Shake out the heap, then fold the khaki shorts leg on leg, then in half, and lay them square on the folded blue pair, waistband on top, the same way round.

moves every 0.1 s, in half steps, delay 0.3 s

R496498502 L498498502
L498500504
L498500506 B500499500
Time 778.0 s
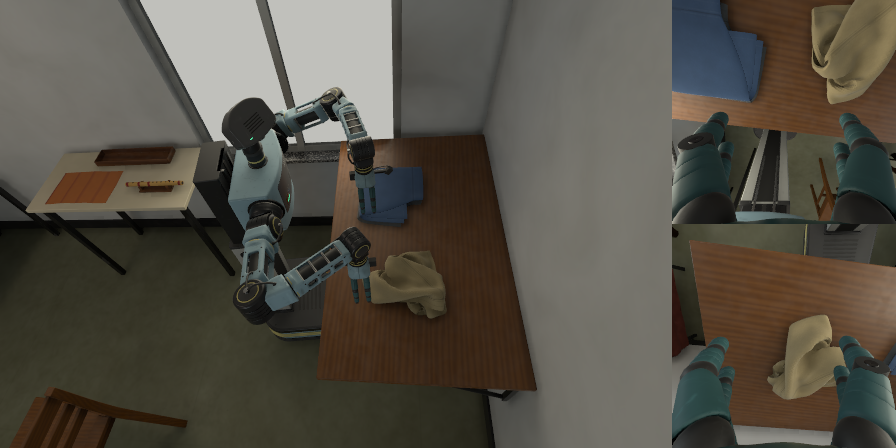C554 R485772387500600500496500600111t519434631i519566631m481566631r481434631e418723351 L495757461500600500503500400112t519566631i519434631m481434631r481566631e472713533

L498500508 B500498499
L498498510 B500497499
R498500500 L496498512 B500496499
L496498518 B500495499
L498500522 B500494498
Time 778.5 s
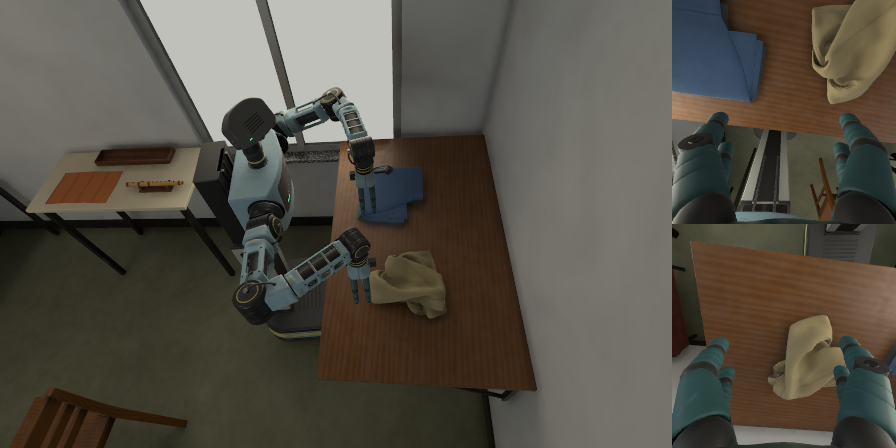C554 R485772386500600500496500600111t519434631i519566631m481566631r481434631e418723351 L495757461500600500503500400112t519566631i519434631m481434631r481566631e472713533

L498500524500498500500 B500493498
L498500526 B500492498
L498498530 B500491497
L498498532500498500500 B500490497
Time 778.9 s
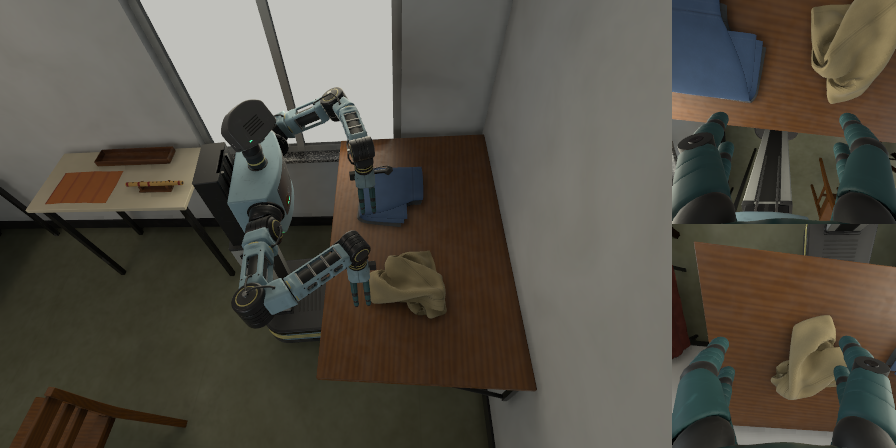C554 R485772383500600500497500600111t519434631i519566631m481566631r481434631e417723348 L495757460500600500503500400112t519566631i519434631m481434631r481566631e473714533

L498498536 B500489497
L498500538 B500488497
L498500542500498500500 B500488496
L496498542 B500487496
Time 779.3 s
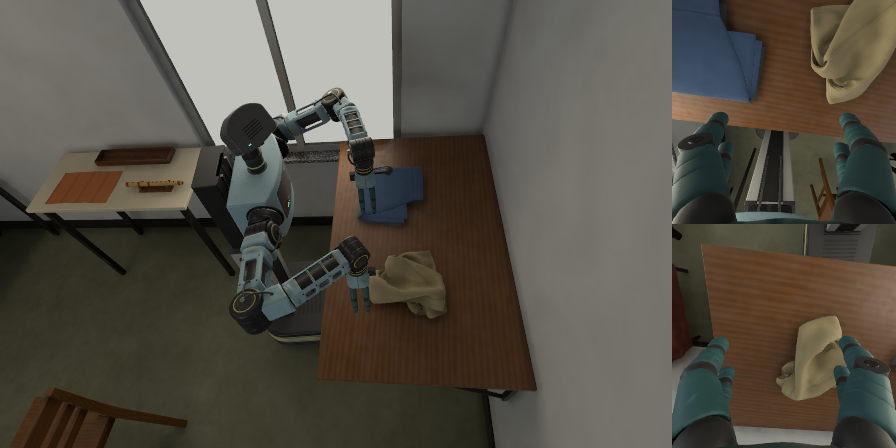C554 R484773378500600500498500600111t519434631i519566631m481566631r481434631e416723343 L495757460501600500503500400112t519566631i519434631m481434631r481566631e473714533

L496498546 B500486496
L498498548500498500500 B500486496
L498500548 B500485496
L498500552500498500500 B500485496
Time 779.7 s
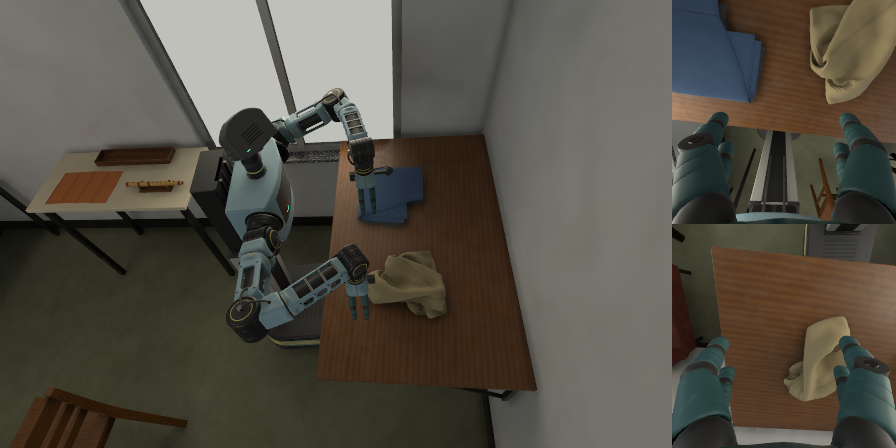C554 R483772372500600500499500600111t519434631i519566631m481566631r481434631e415723338 L495757460501600499503499400112t519566631i519434631m481434631r481566631e474714533

L498498552 B500484496
L498498554502498500500 B500484495
L498498556502496500500 B500483495
L498500556 B500483495
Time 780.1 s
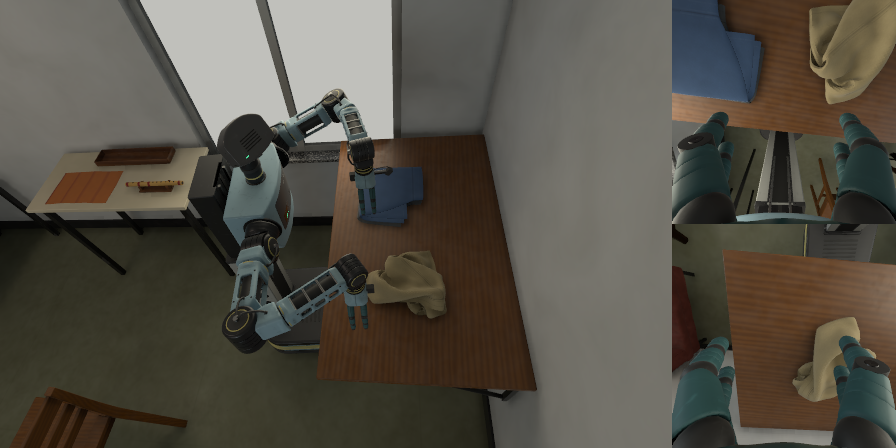C554 R482773364500600500500500600111t519434631i519566631m481566631r481434631e414723331 L495757460501600499503499400112t519566631i519434631m481434631r481566631e473715533

L498500558 B500483496
L498498558500498502500 B500483495
L498498560 B499482495
L498498560500496500500 B499482495
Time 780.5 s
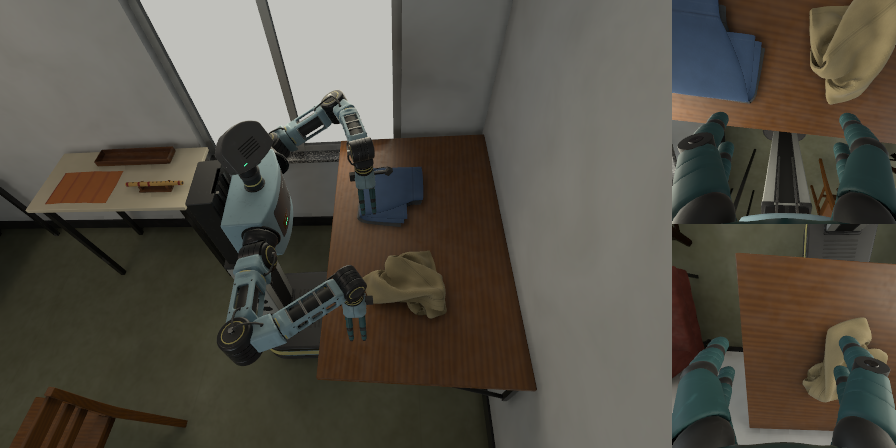C554 R481773357500600500501500600111t519434631i519566631m481566631r481434631e412723325 L495757459501600500503500400112t519566631i519434631m481434631r481566631e473716532

L496500558 B500482495
L496500558 B500483495
R498498502 L498500558 B500483495
L498500560500498502500 B500483495
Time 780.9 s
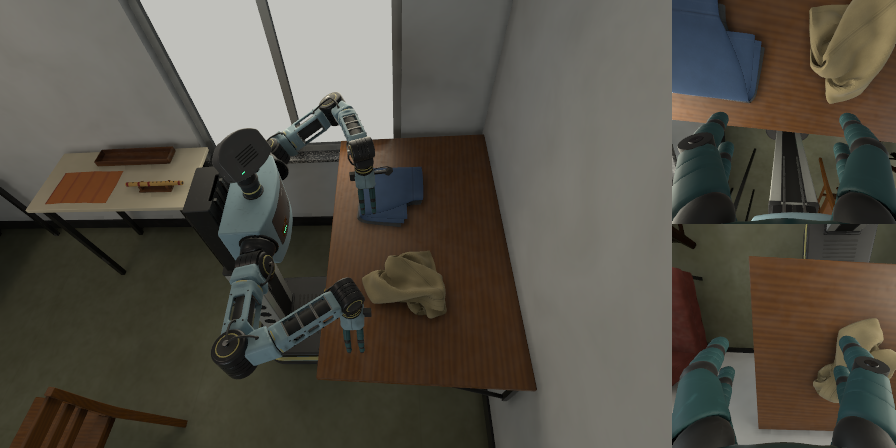C554 R479772347500600500503500600111t519434631i519566631m481566631r481434631e410723315 L494757459501600500503499400112t519566631i519434631m481434631r481566631e470717531

L498498558e474502542 B500483495
L498500556502496500500 B500483496
L498498554502496500500 B500483496
L498498554 B500484495
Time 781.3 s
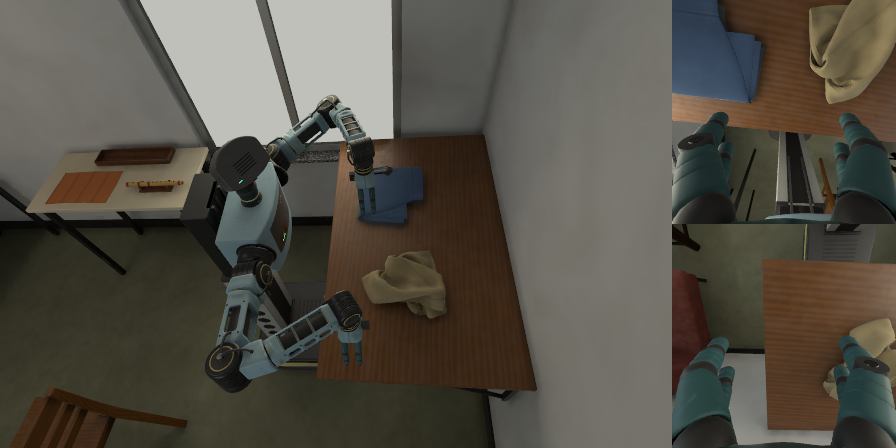C554 R478772338500600500504500600111t519434631i519566631m481566631r481434631e407723308 L494757460501600499503499400112t519566631i519434631m481434631r481566631e467719530

L498498552 B500485495
L498500552500498500500 B500485496
L498500550 B500485496
L498500548500498500500 B500486496
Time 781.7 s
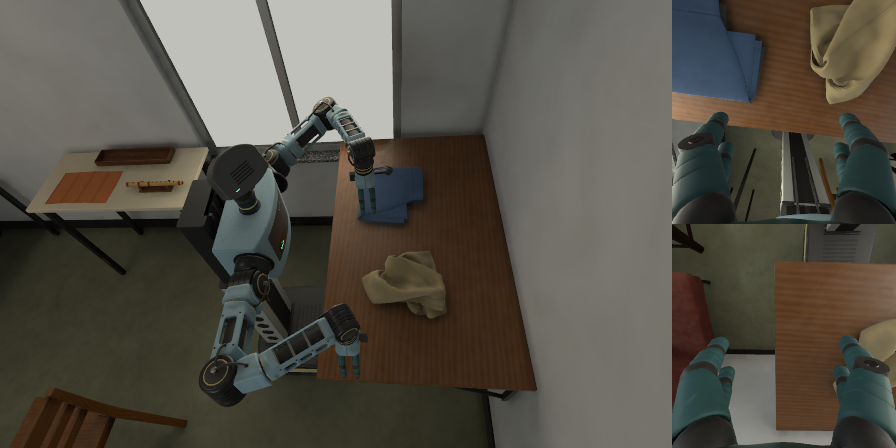C554 R476772330500600500506500600111t519434631i519566631m481566631r481434631e405723301 L495757460501600500503500400112t519566631i519434631m481434631r481566631e464720528

L498500544500498500500 B500487496
L498500542 B500488497
L498500542500498500500 B500489497
L498498538 B500489497
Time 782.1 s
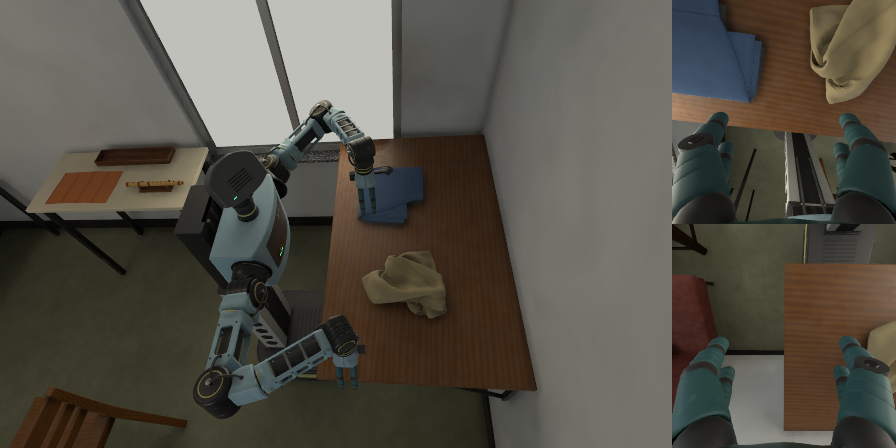C554 R474772323500600500507500600111t519434631i519566631m481566631r481434631e404723295 L495757460501600500503500400112t519566631i519434631m481434631r481566631e461721527

L498498536 B500490497
L498498532502498500500 B500491498
L498500530 B500492498
L498500526 B500493498
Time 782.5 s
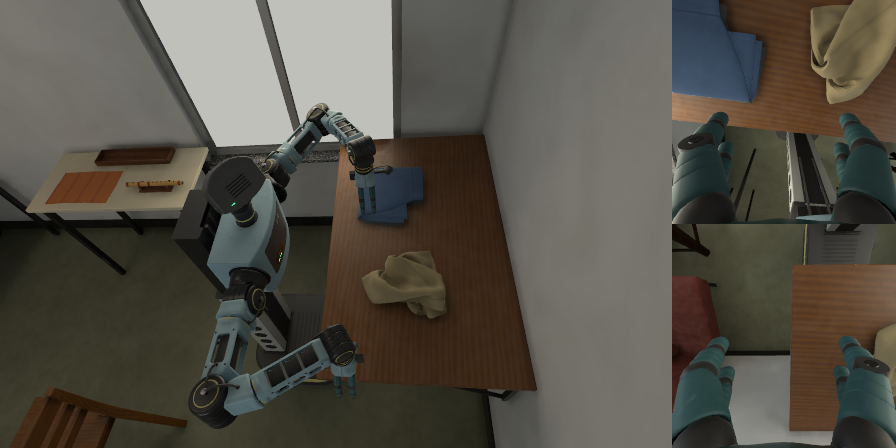C554 R473772318500600500508500600111t519434631i519566631m481566631r481434631e402723290 L495757460501600499503499400112t519566631i519434631m481434631r481566631e458723525

L498500524 B500494498
L498500520 B500495498
L498500516 B500495499
L498500514
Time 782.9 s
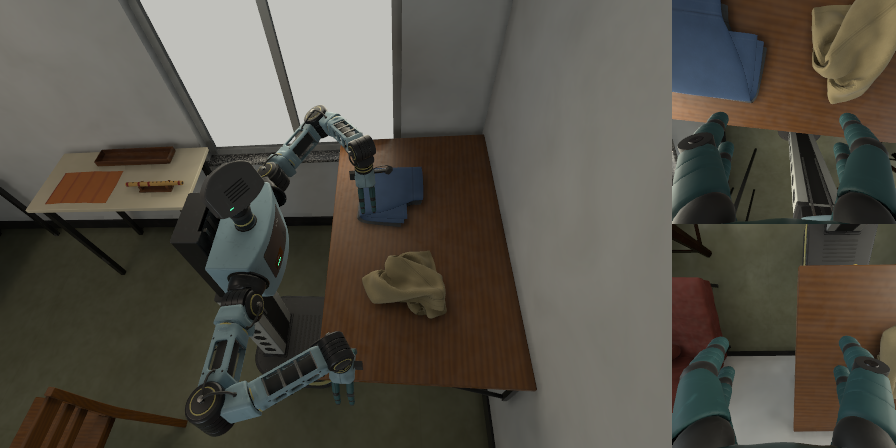C554 R472772314500600500508500600111t519434631i519566631m481566631r481434631e401723287 L495757461501600500503500400112t519566631i519434631m481434631r481566631e456724524

B500498499
L498500508
hold
hold
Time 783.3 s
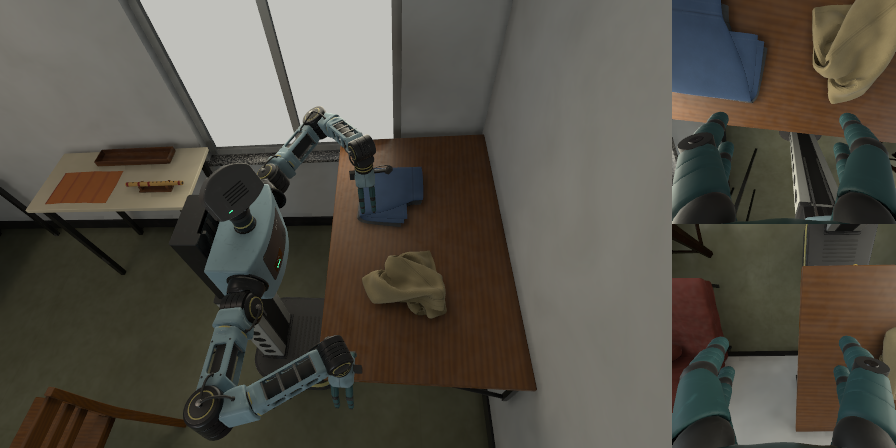C554 R472772312500600500509500600111t519434631i519566631m481566631r481434631e401723285 L495757461501600500503500400112t519566631i519434631m481434631r481566631e455724523

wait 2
R498500500
R504504500504504498500
R514512498510508494500e504532494
R528524498516514492500e510556490
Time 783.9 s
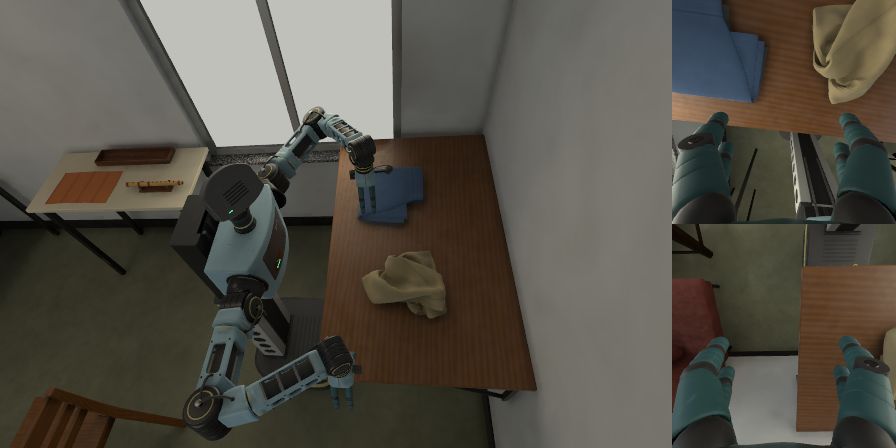C554 R472772312500600500509500600111t519434631i519566631m481566631r481434631e401723285 L495757462501600500503500400112t519566631i519434631m481434631r481566631e455724523

R546538502524520488500e524580488
R566552514530524488500e542602492
R588564535532524488500e562618500
R608572563534520490500e590624515
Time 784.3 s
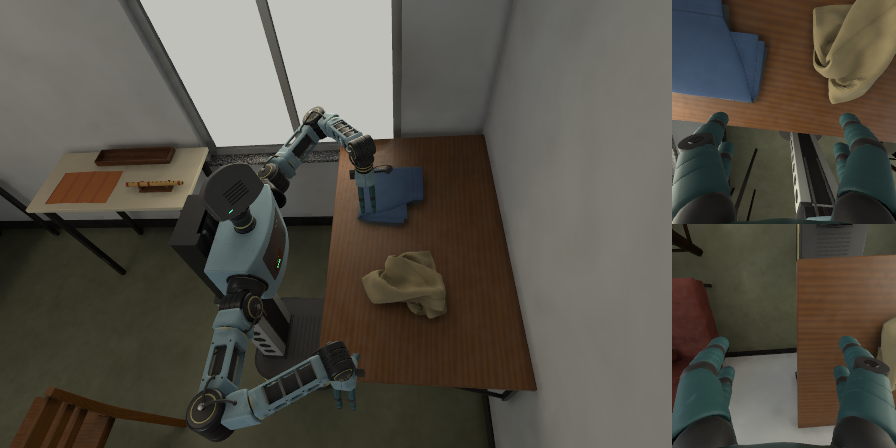C554 R476776312503600508515492599111t519434631i519566631m481566631r481434631e402730284 L495757462501600500503500400112t519566631i519434631m481434631r481566631e455724523

R625574599530514492500e620616533
R637568639524504494500e646598553
R643554675512496494500e667572575
R639536703500488492500e679540597
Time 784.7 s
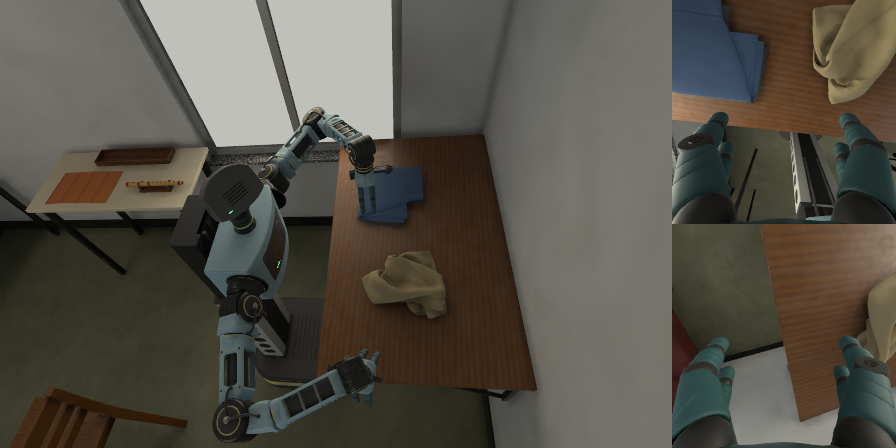C554 R492787320510596526526473593111t519434631i519566631m481566631r481434631e414749286 L495757461501600500503500400112t519566631i519434631m481434631r481566631e455724523

R629514717486484488500e677504613
R613496717474480482500e665476627
R597480703464480476500e645450633
R579468679458480470500e621430631
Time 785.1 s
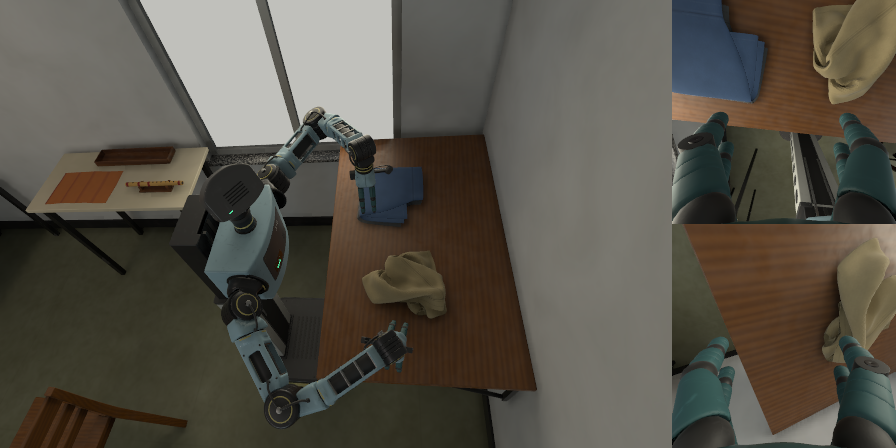C554 R514794349510595530521469592111t519434631i519566631m481566631r481434631e442759299 L495757462501600500503500400112t519566631i519434631m481434631r481566631e455724523

R565460648458482466500e593426621
R551458618460486466500e567430606
R537462588468490470500e547440588
R526470558476494476500e528454560
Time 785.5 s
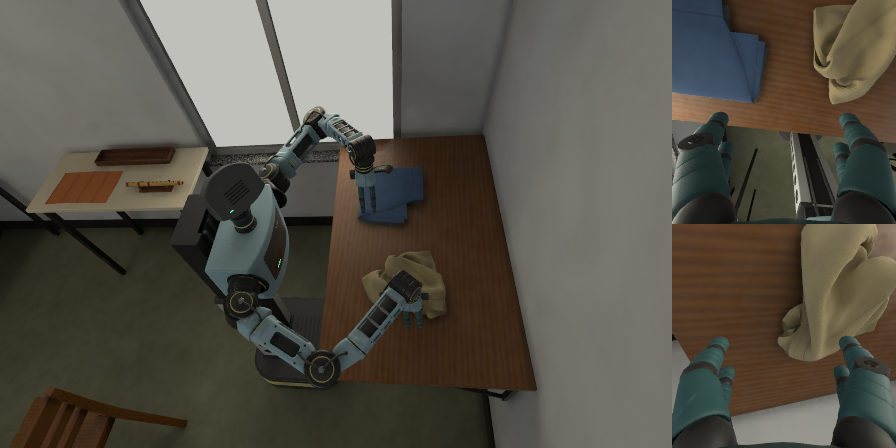C554 R529791379520597512508487599111t519434631i519566631m481566631r481434631e463750320 L495757462501600500503500400112t519566631i519434631m481434631r481566631e455724523

R514480532486496484500
R506488514
hold
hold
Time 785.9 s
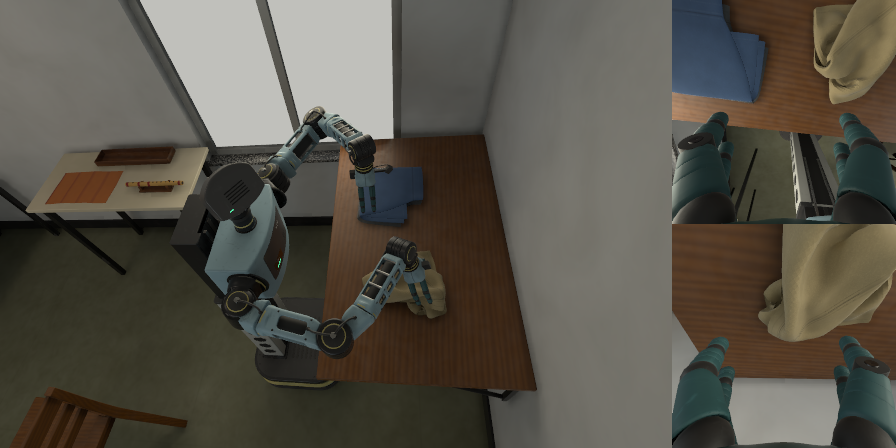C554 R535786390533595498502501600111t519434631i519566631m481566631r481434631e469741331 L495757462501600500503500400112t519566631i519434631m481434631r481566631e455725523

hold
hold
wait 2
R496498496
hold
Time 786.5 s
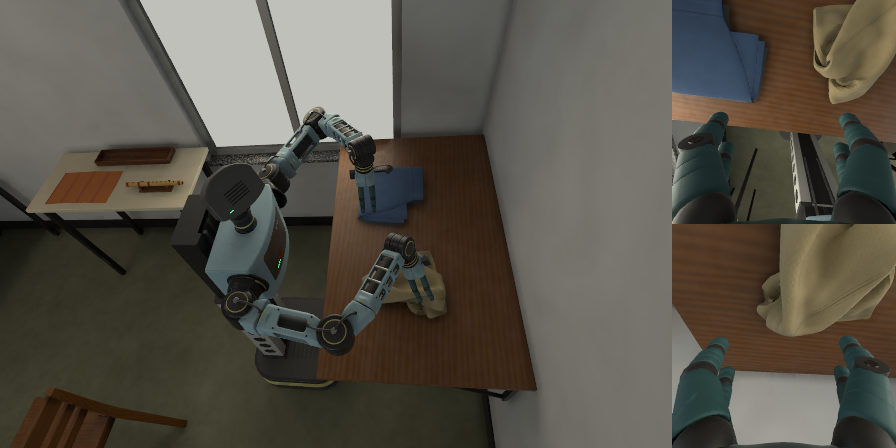C554 R535786391534594497502502600111t519434631i519566631m481566631r481434631e469741332 L495757462501600500503500400112t519566631i519434631m481434631r481566631e455725523

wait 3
R500506498t500502501i500496501m500496501r500504501
R502512500t500507502i500489503m500489503r500511503
R504524502t500503501i500495502m500495502r500505502
R508532504t500510502i500485503m500485503r500515503
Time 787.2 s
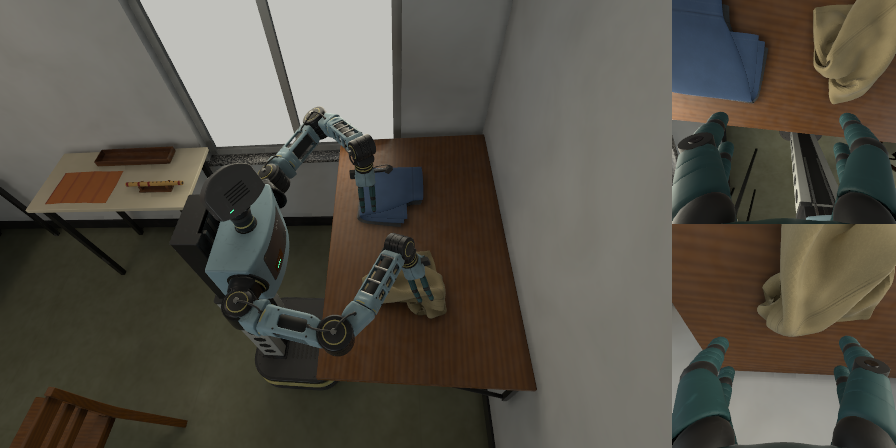C554 R535786391534594497502502600111t519434631i519566631m481566631r481434631e469741332 L495757462501600500503500400112t519566631i519434631m481434631r481566631e455725523

R512544504t500501499i500501498m500501498r500499498
R516550504t500506498i500497497m500497497r500503497
R516554504t500500499i500504499m500504499r500496499
R514552504t500508501i500488501m500488501r500512501
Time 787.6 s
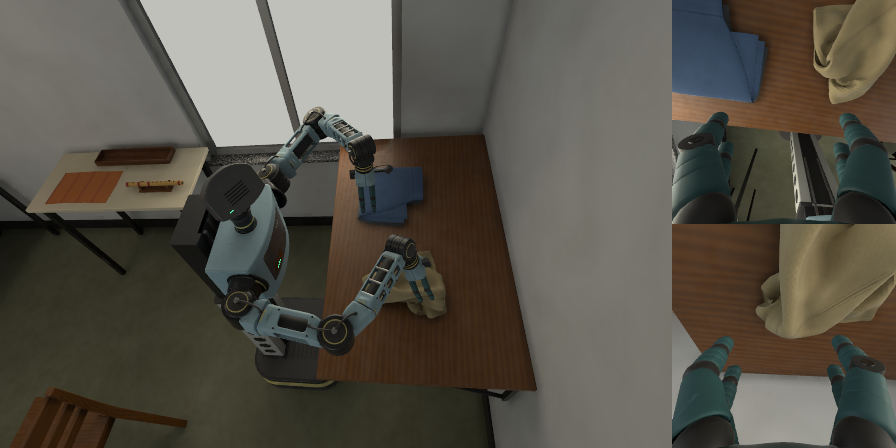C554 R536790391534594497502502600096t519442633i519555634m481555634r481446634e469743333 L495757462501600500503500400112t519566631i519434631m481434631r481566631e455725523

R514550504t500507499i500493499m500493499r500507499
R512548502t500503500i500496500m500496500r500504500
R510546500t500511500i500484500m500484500r500516500
R510542500t500503500i500499499m500499499r500502499
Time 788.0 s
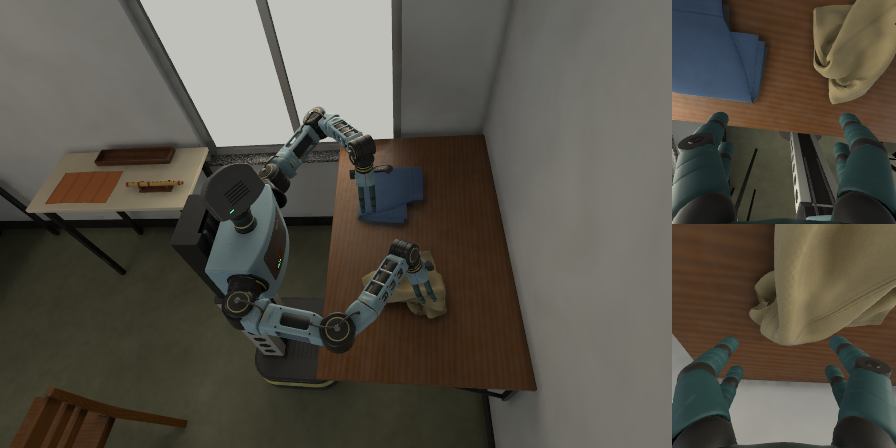C554 R539798392534594497502502600087t519447633i519551633m481551633r481449633e470747336 L495757462501600500503500400112t519566631i519434631m481434631r481566631e455725523

R508540500t500501499r500499498
R508538498t500501499i500501498m500501498r500499498
R506538500r500502499
R506536500t500504500i500497500m500497500r500504500
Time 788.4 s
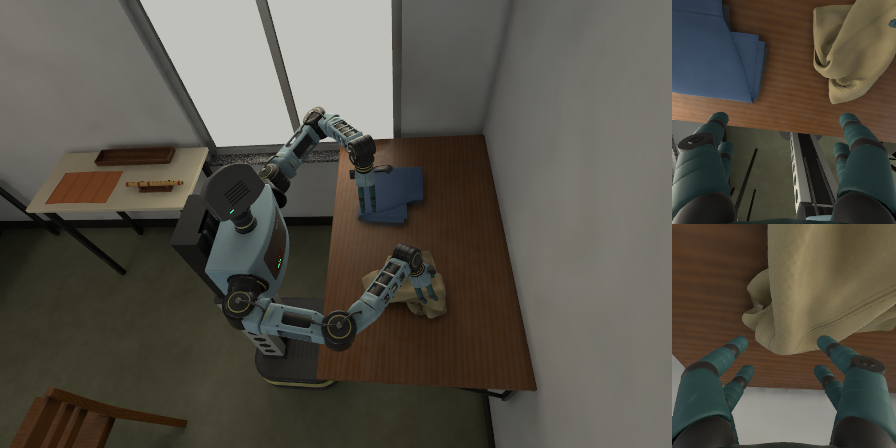C554 R541806392534594497502502600072t519455632i519543633m481543633r481457633e470750338 L495757462501600500503500400112t519566631i519434631m481434631r481566631e455725523

R506532498t500504500i500496500m500496500r500504500
R506530498i500493500m500493500r500507500
R504526498t500511499i500481498m500481498r500519498
R502520498t500502500i500497500m500497500r500504500
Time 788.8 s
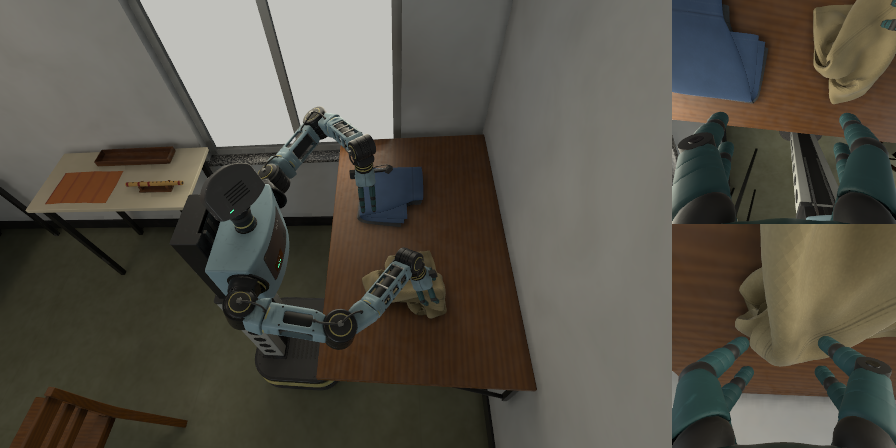C554 R543812393534594497502502600069t519457631i519543631m481543631r481458631e470752340 L495757462501600500503500400112t519566631i519434631m481434631r481566631e455725523

R500514498t500501500i500503500m500503500r500497500
R500510498t500497500
Rt500499500
hold
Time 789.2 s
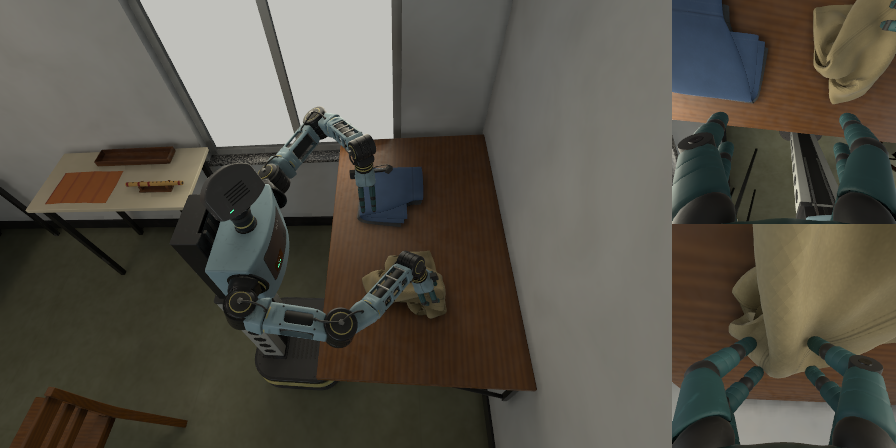C554 R544816393534594497502502600053t519464631i519533631m481533631r481468631e469754342 L495757462501600500503500400112t519566631i519434631m481434631r481566631e455725523

hold
hold
Rt500512500i500488500m500488500r500512500
hold
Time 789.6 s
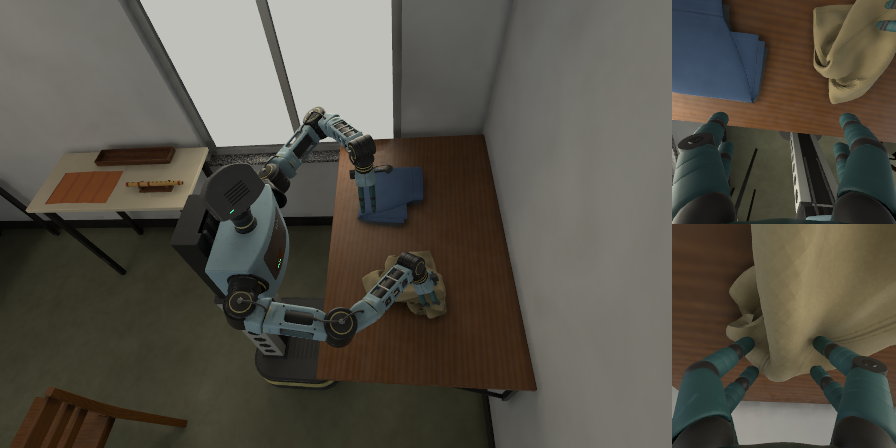C554 R544817393534594497502502600060t519462631i519538631m481538631r481463631e469754342 L495757462501600500503500400112t519566631i519434631m481434631r481566631e455725523

Rt500512500i500488500m500488500r500512500
Rt500504499i500494499m500495499r500506499
Rt500511496i500483495m500483495r500517495
Rt500503499i500495499m500495499r500504499
Rt500508498i500488497m500488497r500511497
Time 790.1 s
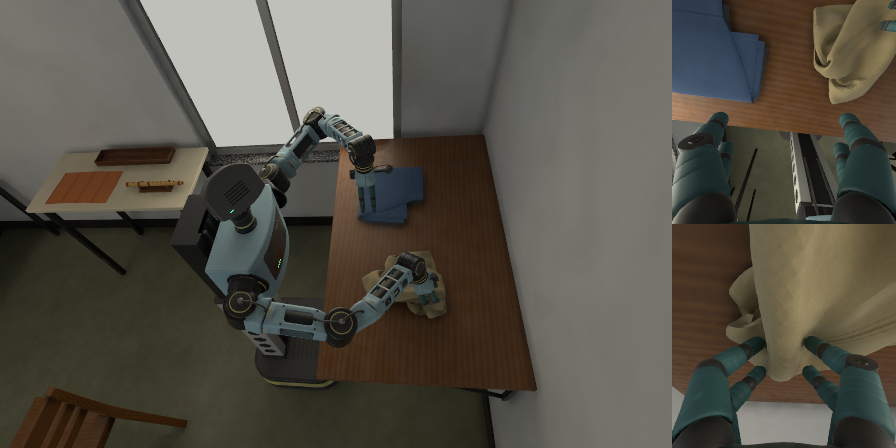C554 R544817393534594497502502600036t519475631i519527631m481527631r481474631e469754342 L495757462501600500503500400112t519566631i519434631m481434631r481566631e455725523

Rt500496502i500505502m500505502r500495502
Rt500501502i500499502m500500502r500501502
Rt500501502i500499502m500500502
Rr500503501
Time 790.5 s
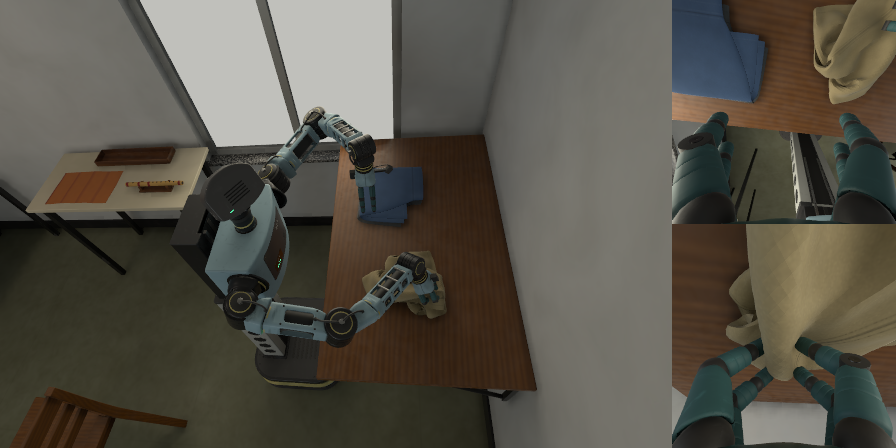C554 R544817393534594497502502600018t519482629i519517629m481516629r481484629e469754342 L495757462501600500503500400112t519566631i519434631m481434631r481566631e455725523

Rt500505500i500495500m500496500r500504500
Rt500505500i500495500m500496500r500505500
Rt500505500i500495500m500496500r500505500
Rt500505500i500494500m500496500r500505500
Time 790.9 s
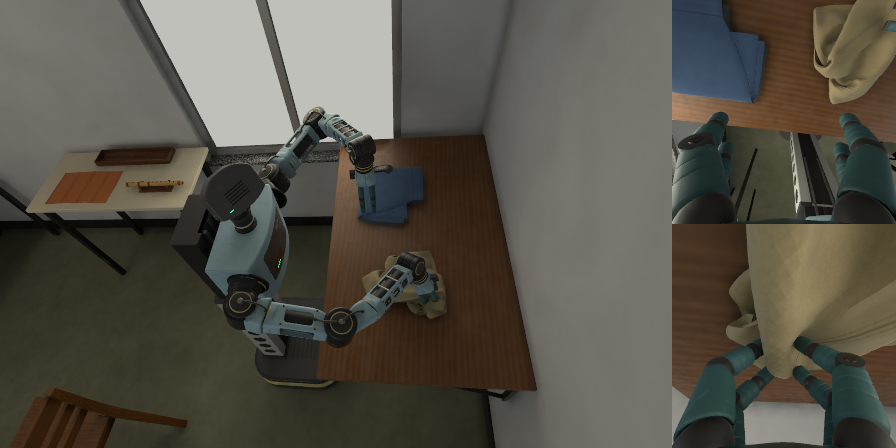C554 R544817393534594497502502600019t519482631i519518631m481517631r481483631e469754342 L495757462501600500503500400112t519566631i519434631m481434631r481566631e455725523

Rt500505500i500494500m500496500r500505500
Rt500506500i500494499m500496500r500505500
Rt500506500i500493499m500496500r500505500
Rt500506500i500493499m500495500r500506500
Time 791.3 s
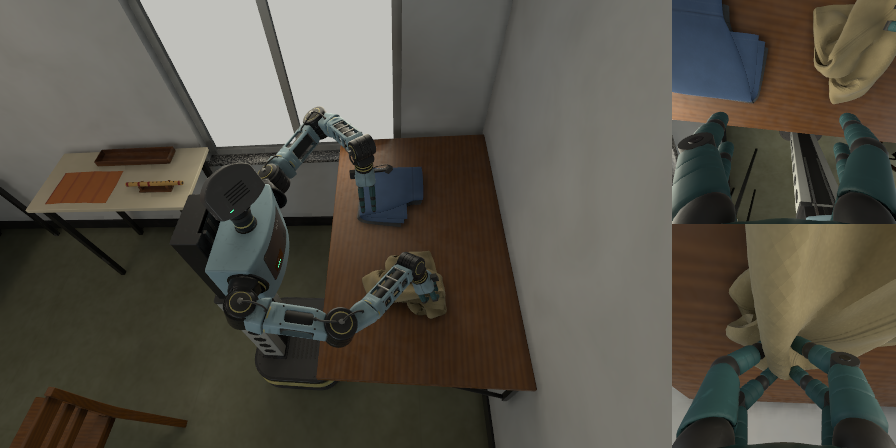C554 R544817393534594497502502600008t519488631i519513632m481512631r481488631e469754342 L495757462501600500503500400112t519566631i519434631m481434631r481566631e455725523

Rt500507499i500497499m500495500r500506499
Rt500503499m500494500r500507499
Rm500493499r500508498
Rt500504498i500494498m500496498r500504498
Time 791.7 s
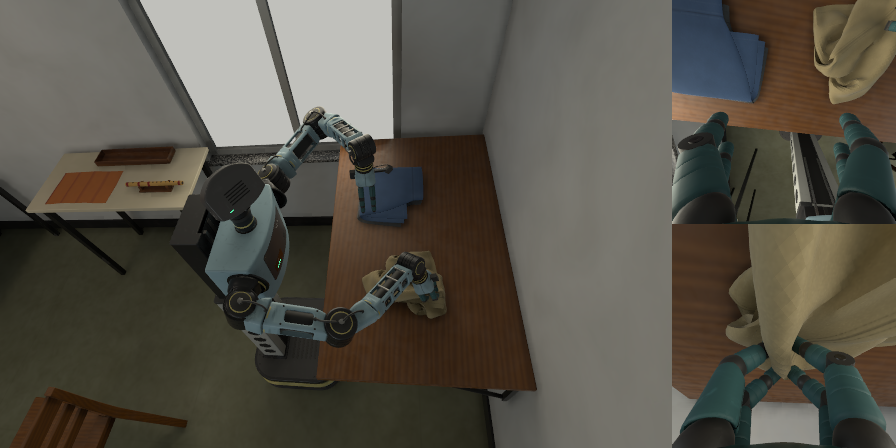C554 R544817393534594497502502600003t519492633i519512633m481510632r481491632e469754342 L495757462501600500503500400112t519566631i519434631m481434631r481566631e455725523

Rt500513494i500481492m500483491r500517491
Rt500521489i500469483m500471482r500530481
Rt500526483i500461473m500463473r500538472
Ri500462474
Rm500464474r500537473
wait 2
R498494498 L498498498500498500500
R498490498 L498498500
R496480498 L498498500500494500500
R496472498500500498500 L498496502500492500500
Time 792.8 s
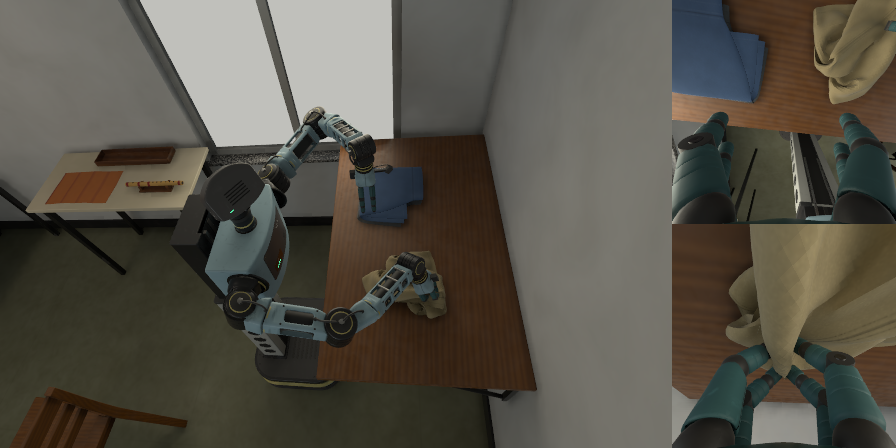C554 R544817393534594497502502600000t518495632i519511632m481509632r481492632e469754342 L495757462501600500503500400112t519566631i519434631m481434631r481566631e455725523

R496462500 L498496502500490500500
R496454500 L498494504500488500500
R494446502500500498500 L500492504500488500500
R492440500 L500492504500486500500
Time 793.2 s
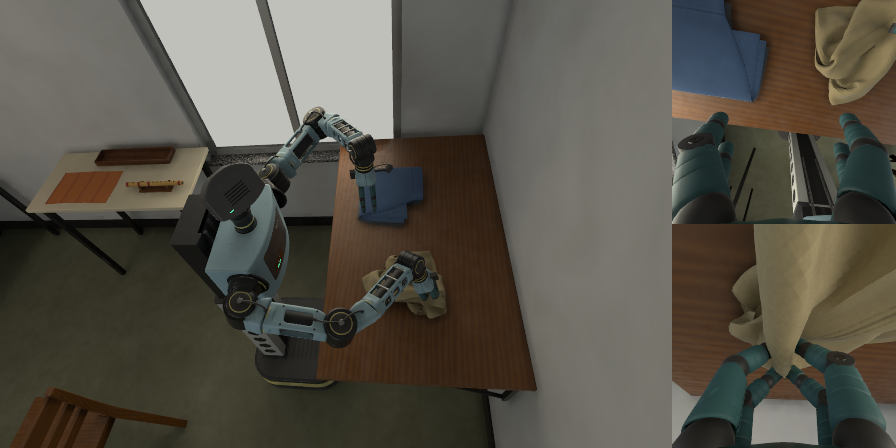C554 R544814392535594497502502600000t518495632i519511632m481509632r481492632e469753341 L495757462500600500506500400112t519566631i519434631m481434631r481566631e455725523

R492436500498500496500 L500490504500486500500
R492434500 L500490504500486500500
R490430500500500496500 L502490504500486502500
R490428502500500496500 L502490504498484504500
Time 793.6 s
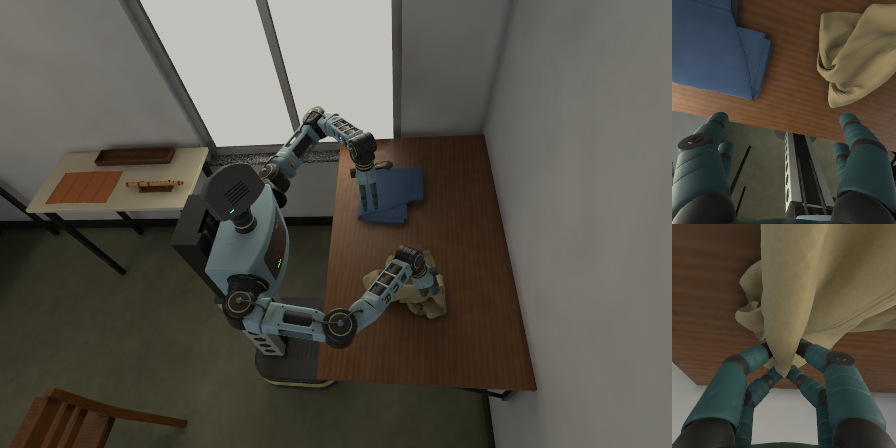C554 R543806393536593497502502600000t518495632i519511632m481509632r481493632e470750340 L495756463500600500513500401112t519566631i519434631m481434631r481566631e455725524

R488424500500500494500 L506488506494478510500
R488420502500500492500 L510486508492472518500
R484412502498500490500 L514482508488468522500
R482408504498500488500 L518482508488468524500
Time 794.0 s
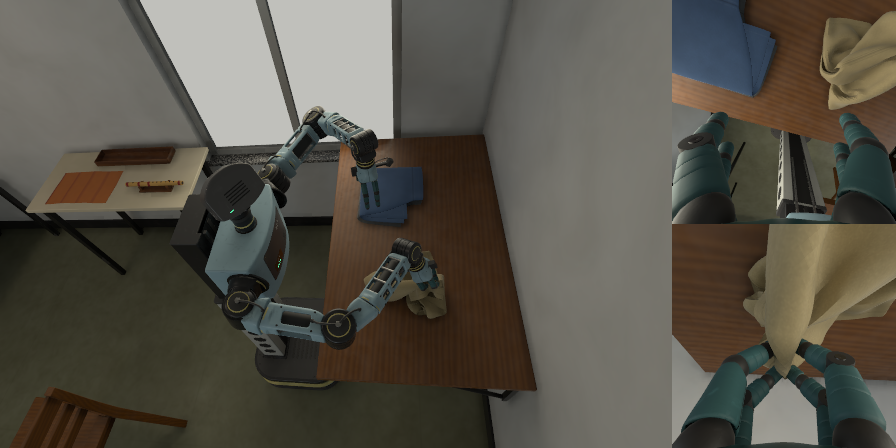C554 R542794393538592497502503600000t518495632i519511632m481509632r481493632e470745337 L496754464498600498523499403112t519566631i519434631m481434631r481566631e454724524

R480402502498500488500 L522480510486468524500
R478398502498500488500 L526478510486466526500
R476394504500500488500 L528476510486466526500
R476392504498500486500e496446496 L528476510486466526500
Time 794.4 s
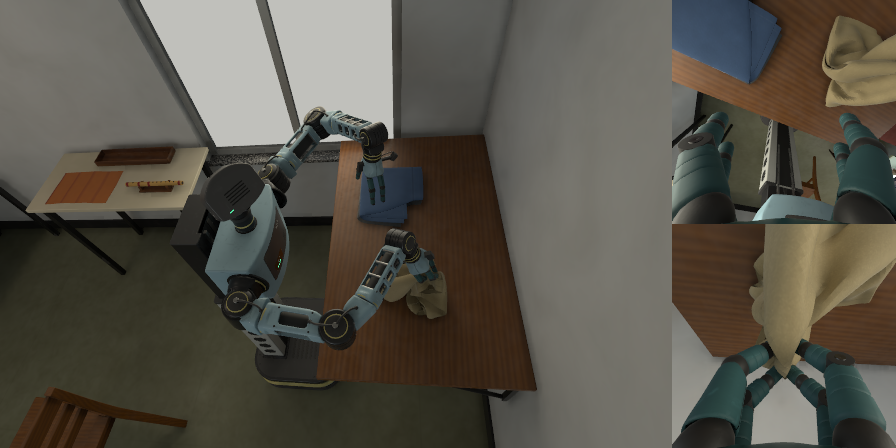C554 R540779394544590496502503600000t518495632i519511632m481509632r481493632e470739335 L499751466486599490540496408112t519566631i519434631m481434631r481566631e456724522

R476392504498500486500 L528478510486466526500
R476394502498500488500 L528478508486466526500
R476398502500500488500 L526480506486466524500
R478400502500500488500 L524480504486468524500
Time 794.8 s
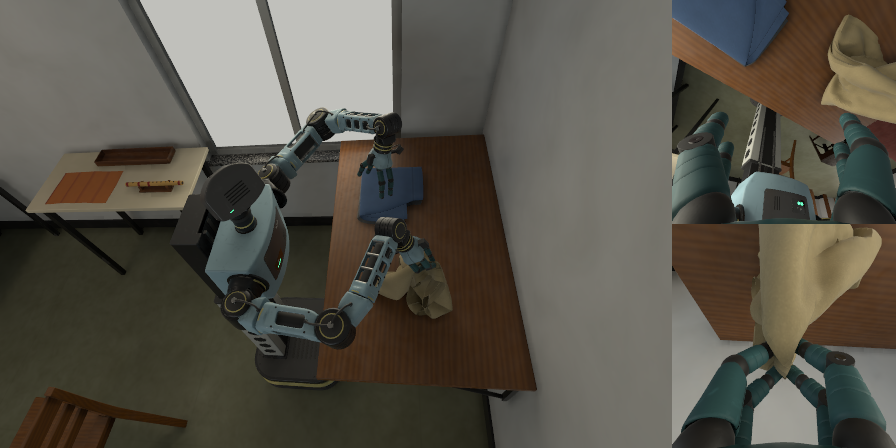C554 R537762395551586496502504600000t518495632i519511632m481509632r481493632e469731333 L503748468474594478557496418112t519566631i519434631m481434631r481566631e459724520

R480404502500500488500 L520482504482468520500
R482406502498500488500 L518484502478466516500
R482408502498500488500 L516486502476466512500
R482408500498500490500 L514488502474466510500
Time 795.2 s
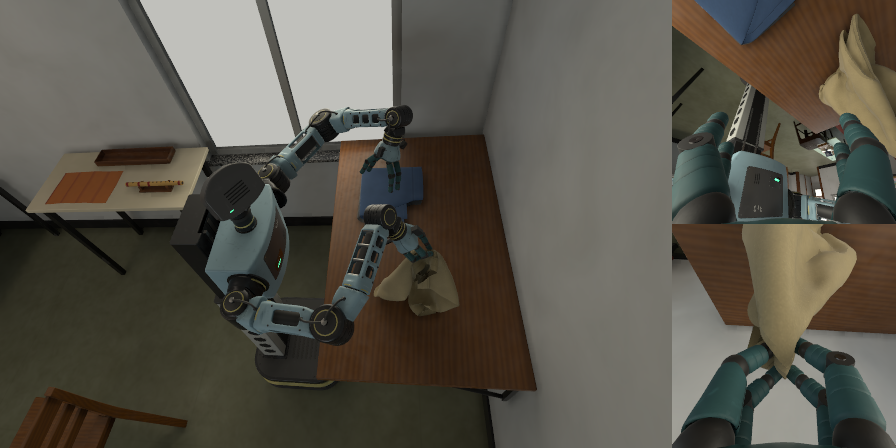C554 R534747395556583496502504600000t518495632i519511632m481509632r481493632e468724333 L508745469467588465571499430112t519566631i519434631m481434631r481566631e461724518

R482410500500500490500 L512486502474466510500
R484412500500500490500 L512488502472466510500
R484414500500500488500 L512488502472466510500
R484414500498500488500 L512488502472466508500
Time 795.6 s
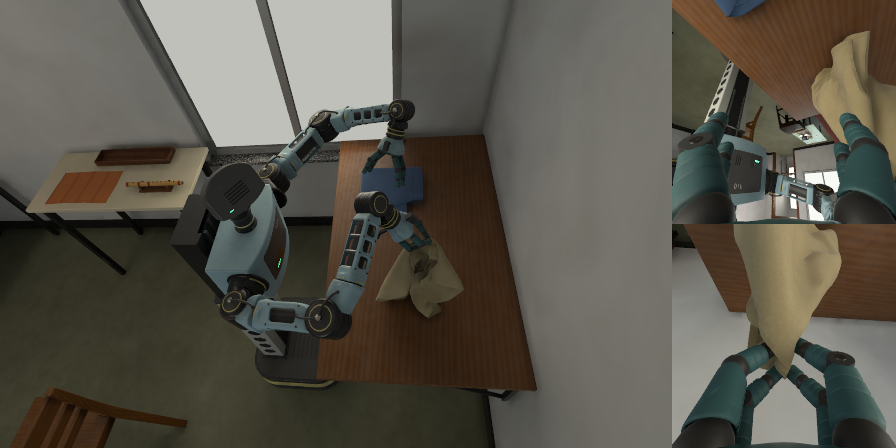C554 R531732396561579495503504600000t518495632i519511632m481509632r481493632e467717335 L511742469470579447583495445112t519566631i519434631m481434631r481566631e459726520

R484414500498500488500 L510488502472466508500
R484414500498500488500 L510488500472466508500
R484416500500500488500 L510488502472464510500e466512526
R484418500500502488500 L510490502472466510500
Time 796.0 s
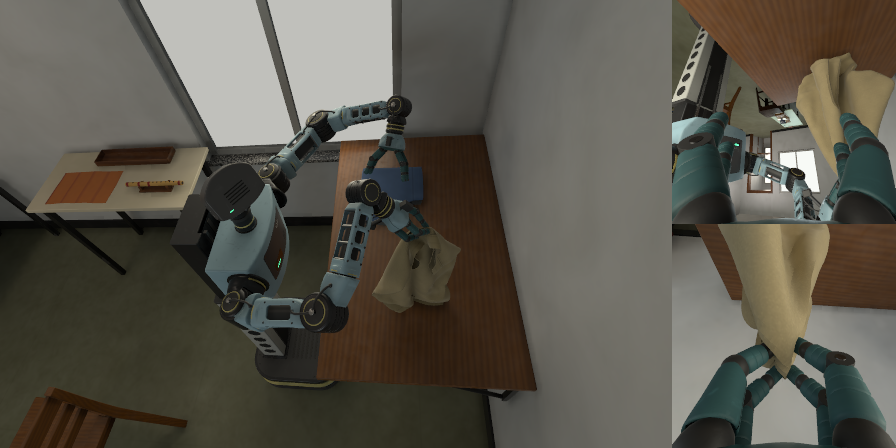C554 R530719396566575495503505600000t518495632i519511632m481509632r481493632e465711336 L513741469478569431592492462112t519566631i519434631m481434631r481566631e455729524

R486420498500500488500 L508490500472466510500
R486420498500500488500 L506492500472466510500
R486422498498500490500 L506492500472466508500
R486424498498500490500 L506492500472466508500
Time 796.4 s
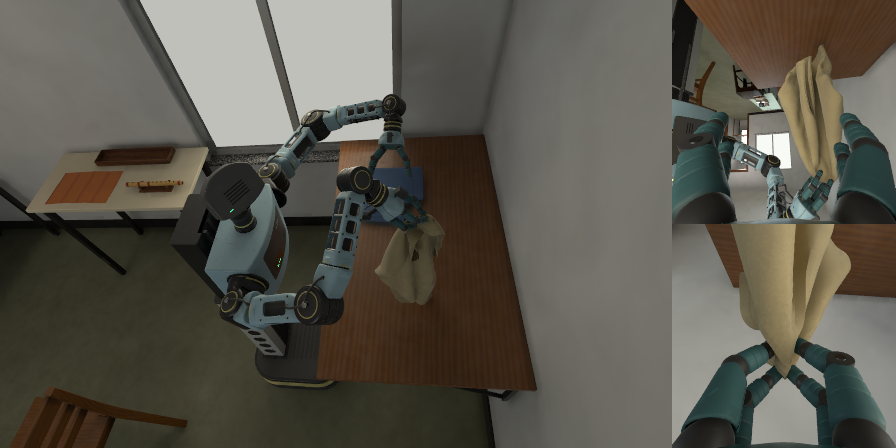C554 R528705396570571494503505600000t518495632i519511632m481509632r481493632e463705339 L516739469489556418598493482112t519566631i519434631m481434631r481566631e450731528

R488430498498500490500 L504494500474468508500
R488440498500500490500 L502494500478472508500
R490452498500500492500 L502496500482478506500
R492464498500500494500 L500496498488484504500
